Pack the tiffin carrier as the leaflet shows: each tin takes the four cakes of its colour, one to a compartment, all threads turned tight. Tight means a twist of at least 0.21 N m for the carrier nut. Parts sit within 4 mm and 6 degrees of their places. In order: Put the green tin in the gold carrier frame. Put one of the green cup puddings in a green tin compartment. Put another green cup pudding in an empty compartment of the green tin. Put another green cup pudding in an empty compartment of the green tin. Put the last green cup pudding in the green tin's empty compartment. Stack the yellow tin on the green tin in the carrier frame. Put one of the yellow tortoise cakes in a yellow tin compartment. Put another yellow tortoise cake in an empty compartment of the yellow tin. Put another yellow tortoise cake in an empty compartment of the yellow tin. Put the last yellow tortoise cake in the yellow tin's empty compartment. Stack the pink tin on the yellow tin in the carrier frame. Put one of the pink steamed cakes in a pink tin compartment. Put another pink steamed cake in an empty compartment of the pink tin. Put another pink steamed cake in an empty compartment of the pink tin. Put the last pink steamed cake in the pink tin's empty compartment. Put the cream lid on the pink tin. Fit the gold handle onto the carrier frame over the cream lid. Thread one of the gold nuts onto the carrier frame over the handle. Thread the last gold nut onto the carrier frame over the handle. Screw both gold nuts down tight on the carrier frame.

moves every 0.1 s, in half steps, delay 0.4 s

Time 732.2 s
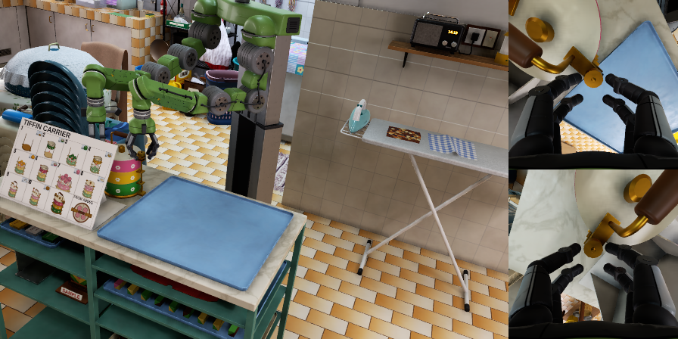C528 R371697642500600500527500404035t519475646i518525647m482524647r482476646e414644706 L417696624501600499593500537034t519525646i518475647m482476646r482524646e479651667

R486444511 L516446483
R463442519 L530450463
R445450526 L542460444
R440456528 L545466437
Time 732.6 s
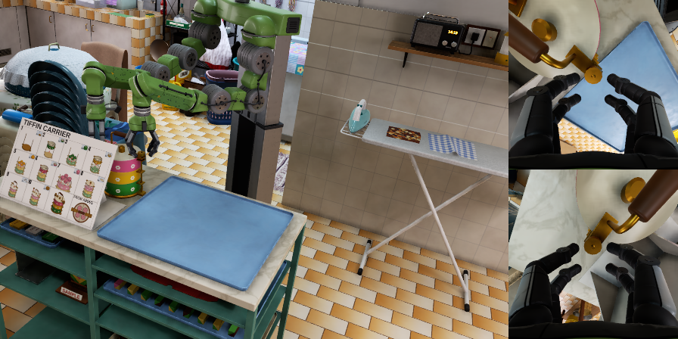C528 R371693642500600500527500404040t519472646i518528647m482528647r482472646e414643706 L418693623501600499593500537039t519528646i518472647m482472646r482527646e479649667

R443460525 L544470441500500500500
R458468521 L534478458
R476480515 L522486475
R491490511 L511492490
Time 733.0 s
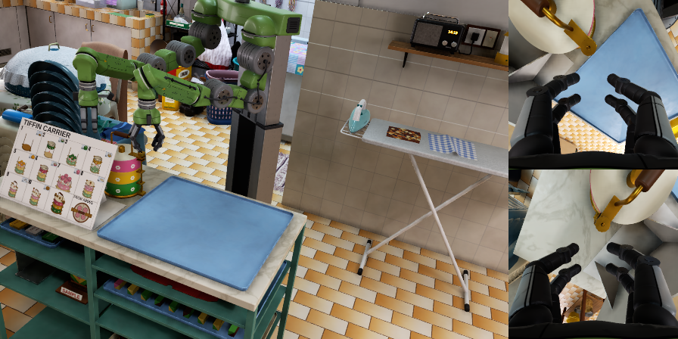C528 R362682645500600500527500404040t519472646i518528647m482528647r482472646e409636706 L424683614500600499593500537040t519528646i518472647m482472646r482528646e481643663

hold
hold
L500498504
hold
